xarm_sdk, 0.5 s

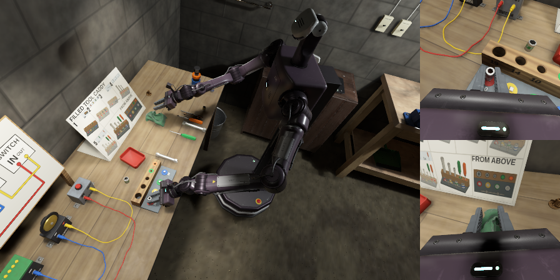R 717 -59 112, 84 6 -55, 7 -100 0, 30. L 665 481 55, 80 10 -59, 13 -99 0, 16. Base. Camera 513 903 1100, -9 -60 -79, -99 -1 13
right.set_servo_cartesian([716.8, -58.7, 112.1, -179.5, -56.9, 3.6])
right.set_gripper_position(232)
left.set_servo_cartesian([664.6, 481.2, 55.2, -179.7, -54.0, 7.0])
left.set_gripper_position(126)
base.move(0.0, 0.0, 0.0)

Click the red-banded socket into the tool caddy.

right.set_servo_cartesian([716.9, -58.9, 112.2, -179.5, -56.9, 3.6])
left.set_servo_cartesian([663.0, 481.4, 43.8, -180.5, -54.2, 7.6])
left.set_gripper_position(1)
